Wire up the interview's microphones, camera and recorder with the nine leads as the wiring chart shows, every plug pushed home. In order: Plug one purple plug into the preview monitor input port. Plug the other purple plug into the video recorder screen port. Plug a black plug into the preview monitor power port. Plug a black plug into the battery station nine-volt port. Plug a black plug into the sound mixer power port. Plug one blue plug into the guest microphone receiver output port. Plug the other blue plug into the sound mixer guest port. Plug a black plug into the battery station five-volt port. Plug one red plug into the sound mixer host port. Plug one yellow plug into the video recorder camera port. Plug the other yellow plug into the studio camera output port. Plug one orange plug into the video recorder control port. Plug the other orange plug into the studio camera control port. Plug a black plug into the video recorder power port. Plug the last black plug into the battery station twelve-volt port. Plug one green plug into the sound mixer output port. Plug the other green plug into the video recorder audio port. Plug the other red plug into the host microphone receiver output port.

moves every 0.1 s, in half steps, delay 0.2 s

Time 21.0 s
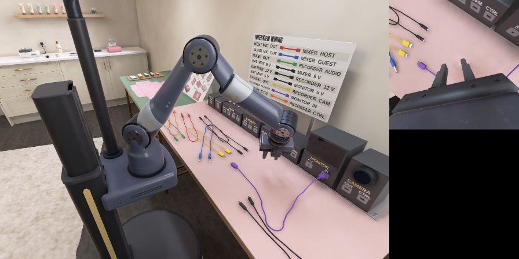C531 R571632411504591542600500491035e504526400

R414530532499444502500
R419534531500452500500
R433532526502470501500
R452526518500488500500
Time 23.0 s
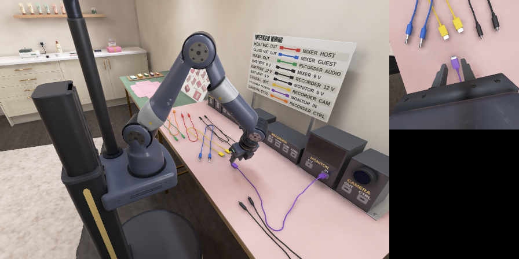C531 R544647422481591538589500545035e506527405

R500518500
R498510499
R498506499
hold
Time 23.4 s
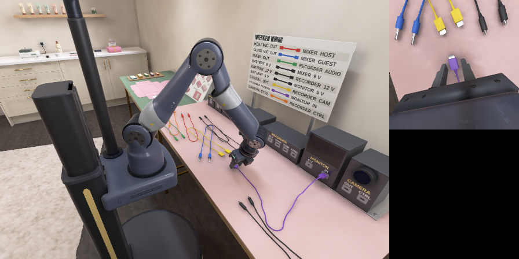C531 R544653422481591537589500546035e509530405

hold
R497500501500500500465
R497496501
hold
hold
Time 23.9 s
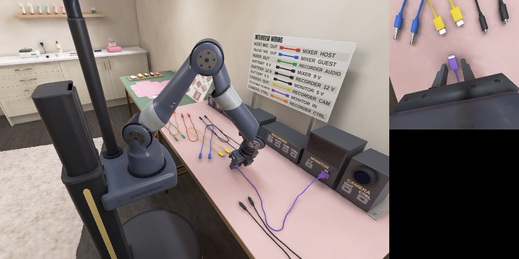C531 R544653422481591538589500546025e509530405

hold
R500478500
R504458502500502500500
R513444505495516497500
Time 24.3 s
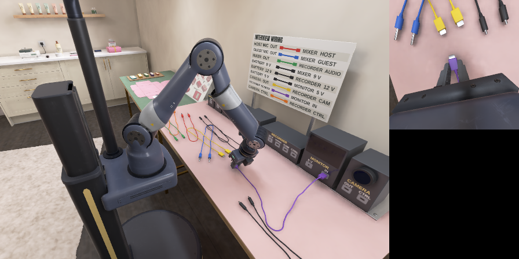C531 R544653422480591538589500546019e508529405

R524440510491530495500
R533448515487544495500
R541462516486552497500
R546474519486556497500
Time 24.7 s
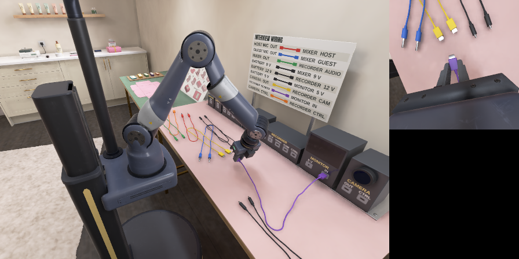C531 R548641424488593535595500531019e499522407

R548482520487558498500
R549486523491558500500
R551490524495558502500
R550496525500558500500
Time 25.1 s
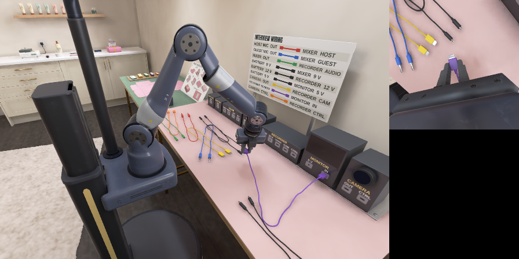C531 R558636428503596527599500489019e497520412

R552498526504560497500
R552502526507560495500
R551508524510558494500
R551510524512556490500
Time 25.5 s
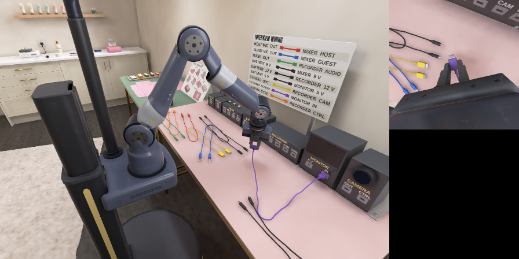C531 R570635433515596523585500447019e500522415

R551514524511556488500
R553520527508546488500
R556524526507534490500
R546524524504520493500
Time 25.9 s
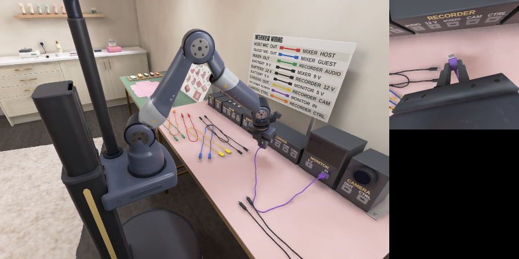C531 R581638439531593521556500417019e504526419

R532518516
R518510509500500500500
hold
R498498499
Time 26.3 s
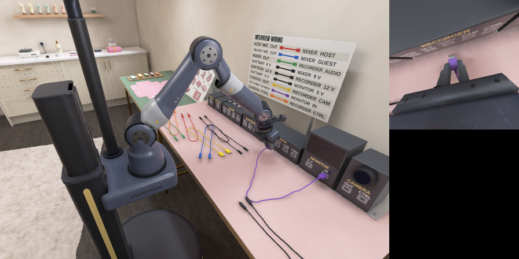C531 R591643443537591519546500411019e510531422

hold
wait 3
R496498498
hold
R498498499
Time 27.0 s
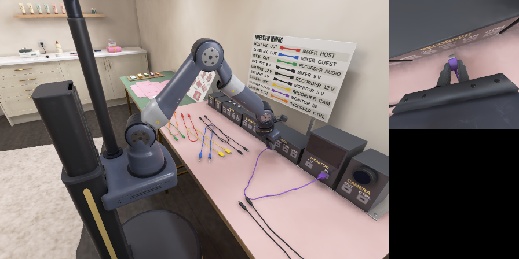C531 R591643444536591519546500411019e510531422

hold
hold
R505496503
R512496506
R516498508
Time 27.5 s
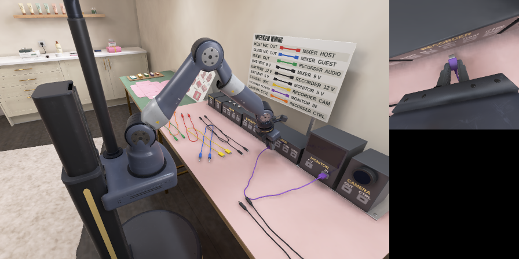C531 R591643444536591519546500411019e510531422

R514498507
R514498507
R514498507
R517498506
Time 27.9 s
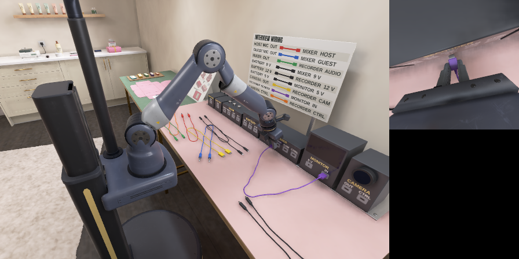C531 R595643446536591519546500411019e512533423

R516498508
R515498510
R514500507
hold
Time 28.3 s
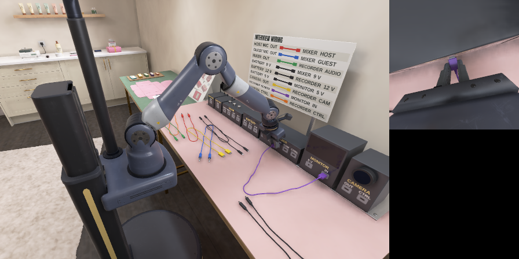C531 R597643447535592518546500411019e513535424

hold
R502498501
R495498497
hold
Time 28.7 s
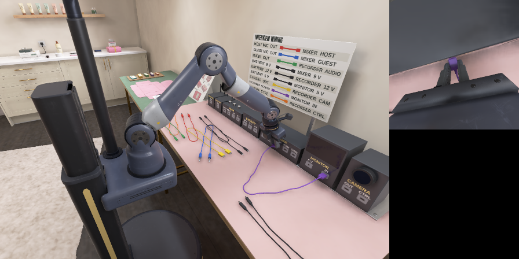C531 R597643447536592518546500411019e513535424

R495498497
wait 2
R495498497500500500515
R495498497500500500513
hold
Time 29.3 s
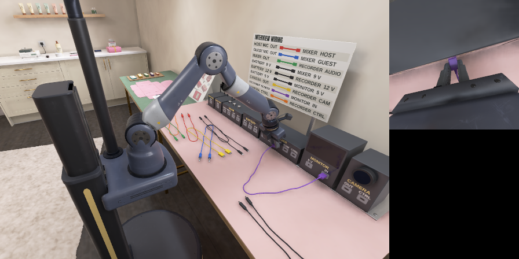C531 R597643447537591519546500411019e513534423

hold
R495492497
R489482495
R479466492
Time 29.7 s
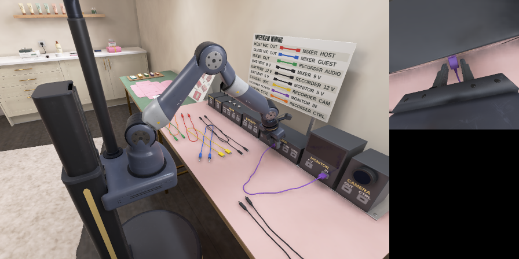C531 R597643446537591519546500411032e512534423

R463450488
R452450489500512504500
R449464494496534512500
R450480497495550515500
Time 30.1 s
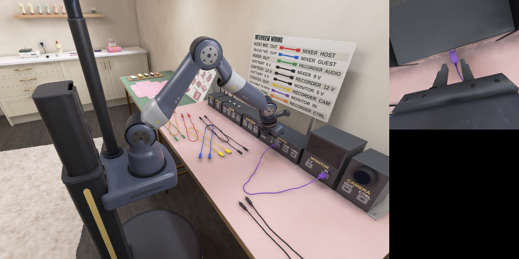C531 R591634444537591518545500411032e504526422

R453490500496556516500
R454496501499556515500
R453502503500560513500
R456506507500560509500
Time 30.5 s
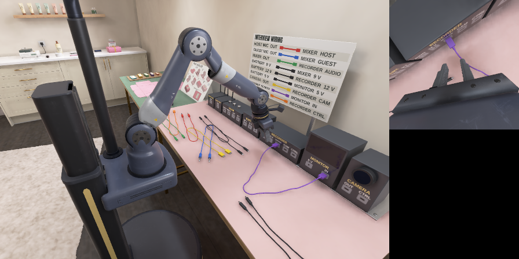C531 R581631444531595504510501400032e498523425

R458510508500560504500
R459514506498560499500
R461520502496558494500
R463522501496558491500
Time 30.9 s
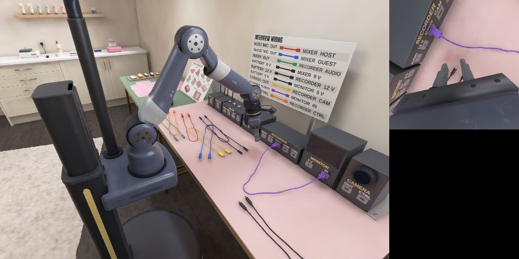C531 R571632446525596491466500406032e496522429

R463522501492560489500
R464520500490556488500
R465520498489548490500
R466520501490538493500
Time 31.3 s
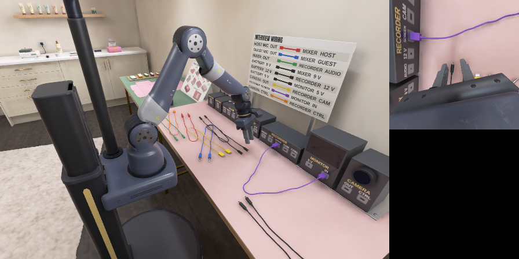C531 R564637446524594475429500429032e495523435

R467522503494522495500
R472518502
R485508499500502500500
hold
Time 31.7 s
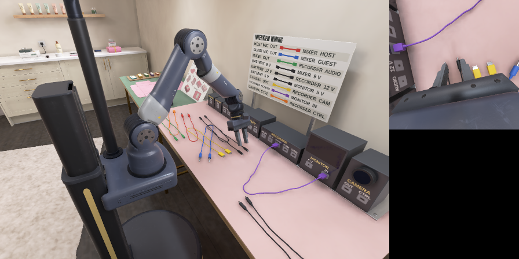C531 R557642447522591464415500447032e496525440

hold
R498518499500502500495
R497536501500506500500
R499542502
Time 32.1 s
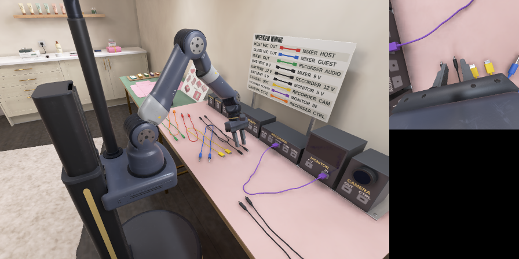C531 R556643447522591464415500448032e497526440

R500538500
R498528499
R499516497
R499508497
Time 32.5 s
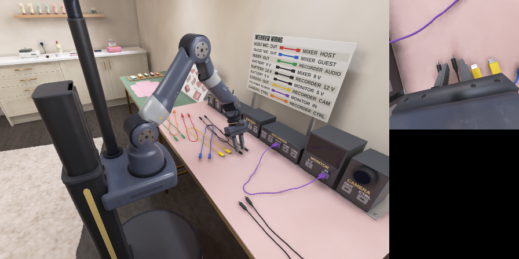C531 R555651447521591463413500450027e501531443

R498506499
R498502499
hold
hold
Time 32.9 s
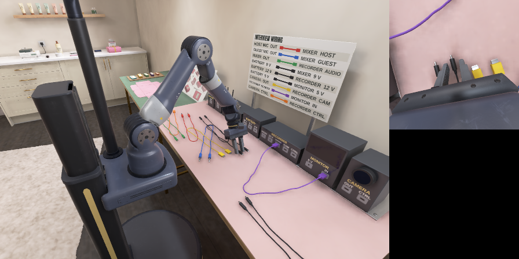C531 R555653447521591463413500450027e502531443

R498502499500500500473
hold
hold
hold
hold
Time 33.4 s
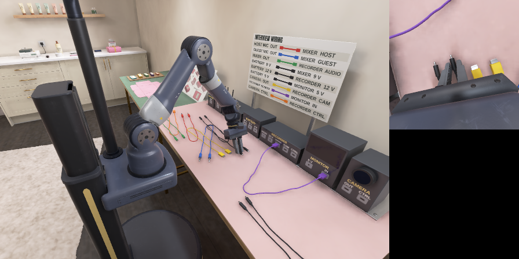C531 R555653447521590463413499450011e502531444

hold
hold
hold
R501480498
R505458496503498499500
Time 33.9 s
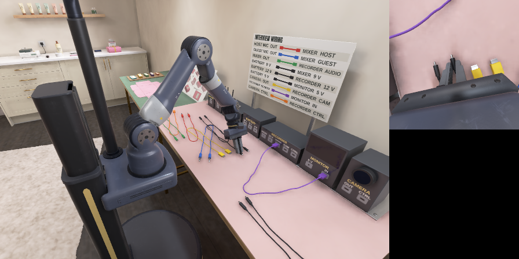C531 R555653447521590463413500450011e502531444

R513436484505488503500
R523426472506476505500
R538436456510460507500
R548458446511448510500
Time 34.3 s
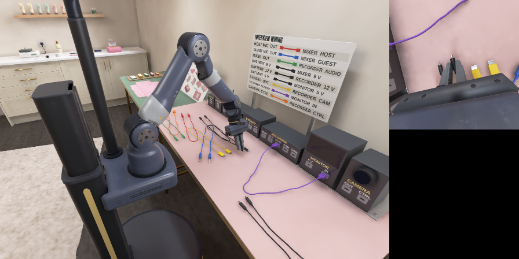C531 R557643445522592467417500445011e496524437

R554476438511444510500
R555486436508442511500
R556492434505440507500
R558496431503438504500
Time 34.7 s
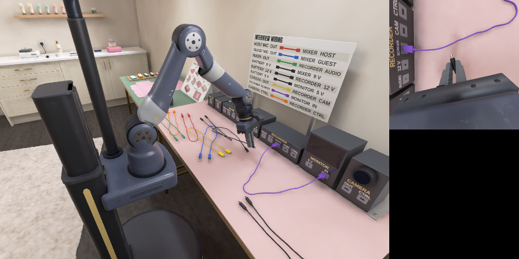C531 R568635433524596483443500418011e496521424

R556500430498440499500
R559500429496440494500
R558500431498440490500
R559502433500440487500
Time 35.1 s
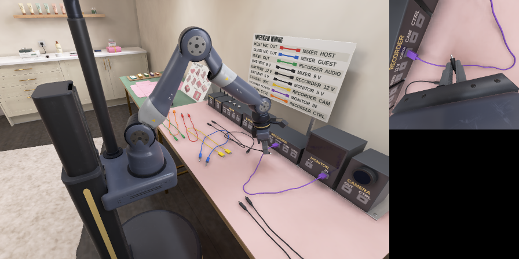C531 R580635419527596496484500401011e502524414

R565506443502440483500
R570512455502442483500
R574522473503456486500
R574530491503470490500
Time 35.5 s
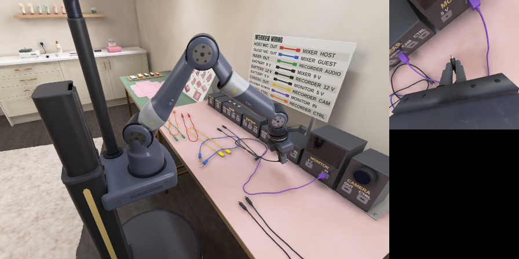C531 R594636406535593511528501404011e510530404

R560528506501484494500
R541522512
R520510510
hold
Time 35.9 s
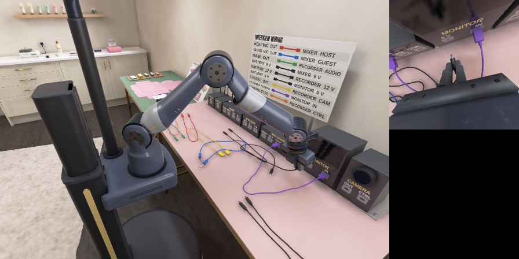C531 R609642404537591520546500411011e519541402

hold
hold
R503496504
R510496507
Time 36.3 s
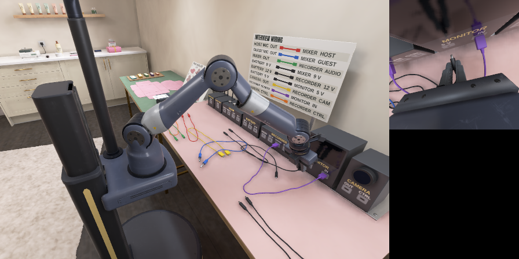C531 R610643405537591519546500411011e520542402

R514498507
R514498507
R513498509
R513498509
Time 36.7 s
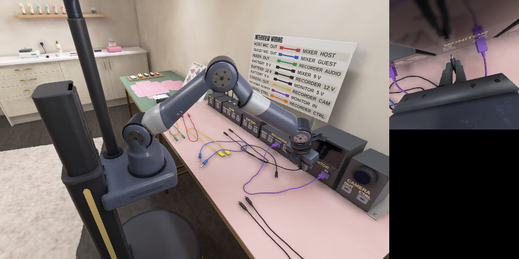C531 R613643406537591519546500411011e521543403

R516498508
R516498508
R514498507
R512498506
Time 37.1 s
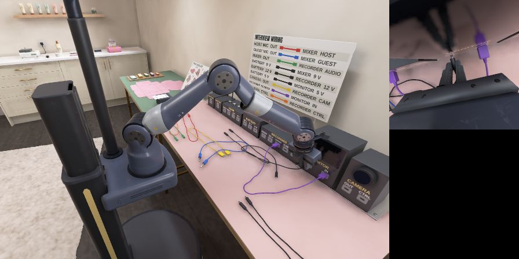C531 R616643408537591519546500411011e523546404

hold
hold
hold
R500498500
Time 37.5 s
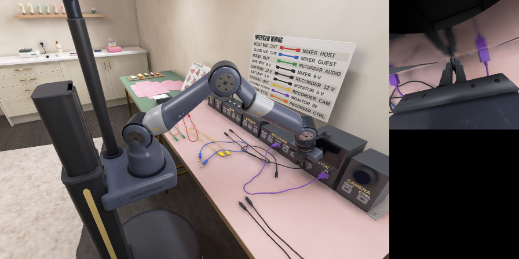C531 R617643408537591519546500411011e523546404

R495498497
R493498496
hold
hold
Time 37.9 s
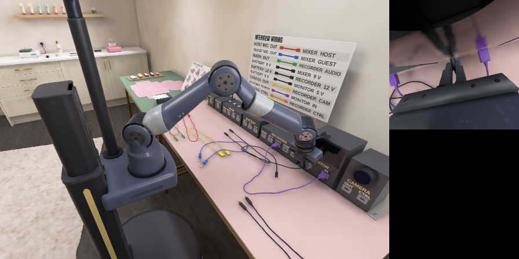C531 R617643408538591519546500411011e523546404

R498498499500500500500
hold
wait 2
R496498498500500500516
hold
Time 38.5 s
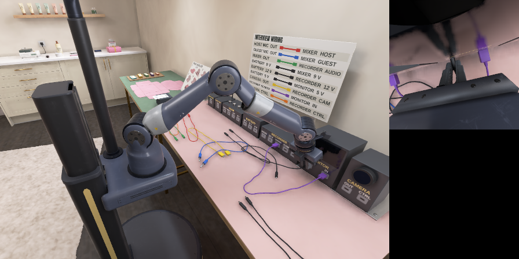C531 R617643408538591519546500411011e523546404

hold
hold
R496494500
R488484496
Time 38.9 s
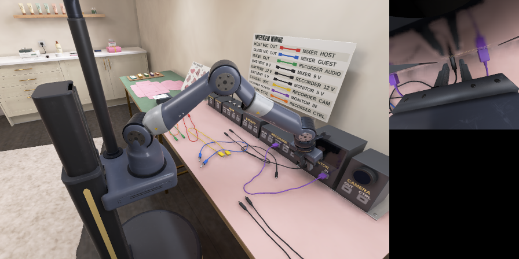C531 R617643408538591519546500411027e523546404

R477468497
R461452505
R446444522499498502500
R431446548496494507500
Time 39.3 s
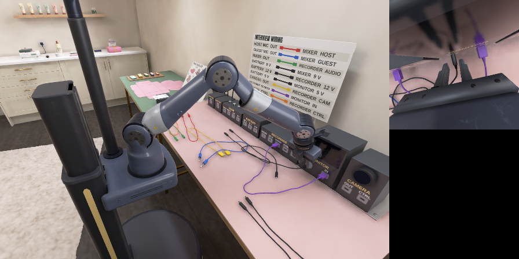C531 R612637408538591519546500411027e518540404

R422454570493490514500
R418464582490488520500
R417472588487486520500
R416476590487486520500
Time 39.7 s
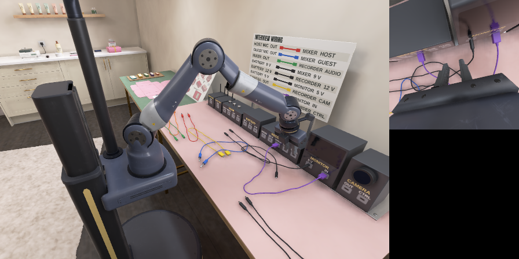C531 R596627422529594517551500414027e507528411

R418476591487486520500
R417474592487484520500
R416476590485484521500
R418476586486486520500
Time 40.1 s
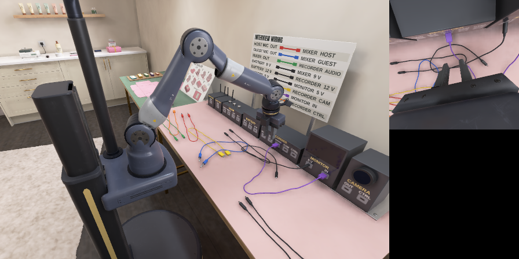C531 R579622441513599510560500420027e499522421

R421474585486486518500
R426476579487488516500
R439480567489490512500
R455486549494494508500
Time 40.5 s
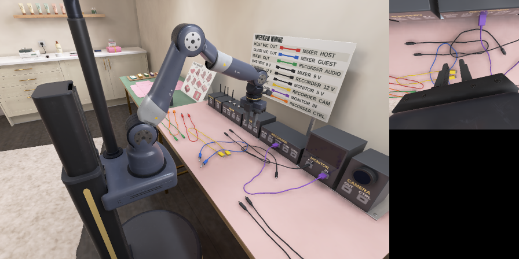C531 R562617459500600499568499427027e493520430

R470490532
R487494512
R496498503
hold
